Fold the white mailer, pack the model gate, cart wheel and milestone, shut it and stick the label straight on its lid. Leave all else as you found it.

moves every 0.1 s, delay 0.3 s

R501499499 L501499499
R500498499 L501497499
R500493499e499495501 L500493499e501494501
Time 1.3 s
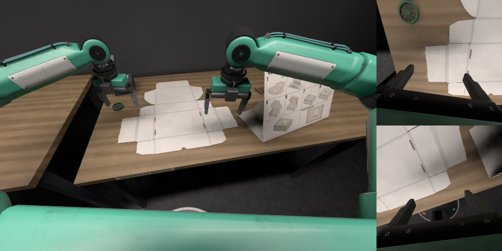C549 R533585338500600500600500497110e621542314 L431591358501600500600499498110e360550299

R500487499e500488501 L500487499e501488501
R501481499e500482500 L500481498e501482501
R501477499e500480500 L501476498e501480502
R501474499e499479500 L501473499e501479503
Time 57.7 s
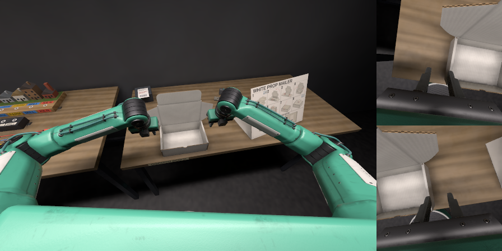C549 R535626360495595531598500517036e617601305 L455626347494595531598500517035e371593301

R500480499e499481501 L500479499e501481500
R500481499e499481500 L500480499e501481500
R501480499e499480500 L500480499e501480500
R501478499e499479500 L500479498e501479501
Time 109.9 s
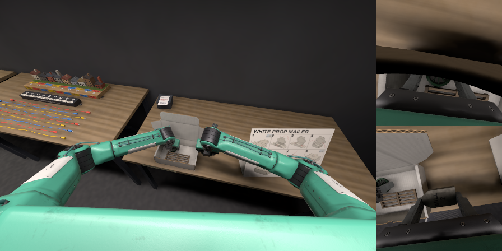C549 R526663341505597523598500479070e609621294 L475692367505597523598500479068e396615306

R482502507 L482458488e476480498
R465503514 L469467492e470480491
R456504518 L457478498e467481485
R456505518 L451487500e466482481
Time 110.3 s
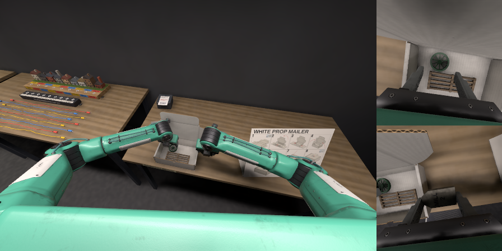C549 R526663341505597523598500479070e608621295 L473674362505597524598500479068e388609306

R458507518501500500500 L450490501e467482479
R462511518 L451490501e470481479
R475524517 L451490502
R490536516 L456490503501502499470
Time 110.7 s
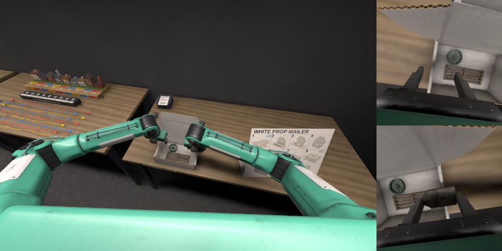C549 R510665348505597523598500479070e592623302 L457663360505597524598500479068e375600299

R500543514 L475490508504513494500
R504543513 L495490513507526489500
R505537509e494505496 L505490516509532486500
R504529505 L506490517510533485500
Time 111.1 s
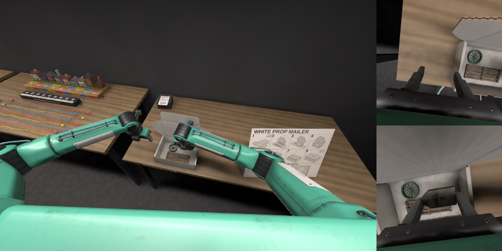C549 R498675356506597523598499479070e579625305 L436659362506597524598499478053e362592289

R502516502 L506490516510534485500
R501505500500500500511 L506490516510534485500
L506490516510534485500
R502496498 L506490516509534485500
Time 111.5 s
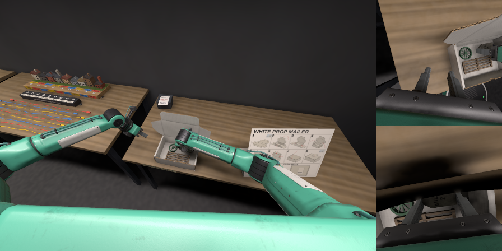C549 R499691361505597523598500479070e576627302 L435656368535590526578487439038e357588284

R501482495 L507490516509533485500
R500466492 L507489516510533484500
R498458489 L507489516510534484500
R498458487e506490508 L506490515510532486500
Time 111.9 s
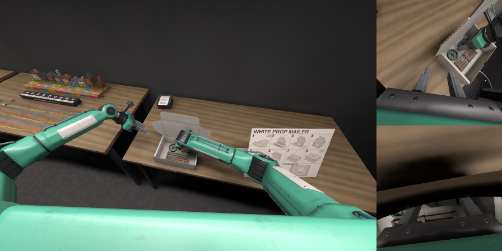C549 R499692361505597523598500479081e576628302 L437652376564576512536485408038e361593287

R498459487e505489509 L505493508507520491500
R501460487500498500460
R514463487502486501460 L500499498
R530467489503473502460
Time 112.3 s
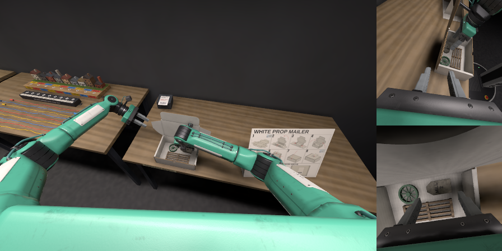C549 R498677357505597523598500479081e579625304 L439648383580559486486496401038e375600300

R540471490503466503500
R541472491503465503500
R539472491504465503500e559471490
R537471491504466503500
